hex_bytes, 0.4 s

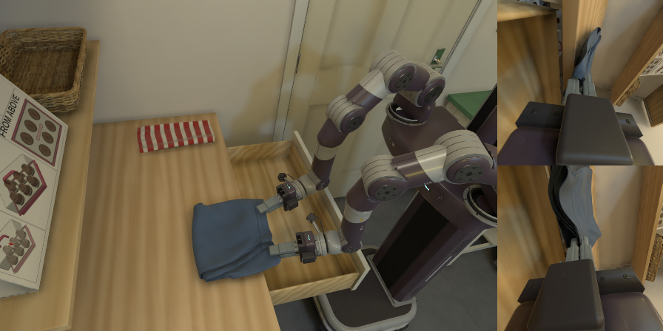R 107 886 656, -86 24 -46, -21 -97 -11, 7. L 140 890 506, -96 25 -8, -25 -97 -1, 10. Base. Camera 1755, 5 72 69, 100 -7 0

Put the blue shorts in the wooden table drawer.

8247B377A800800800EB27EA7B6778800800800F23800800800
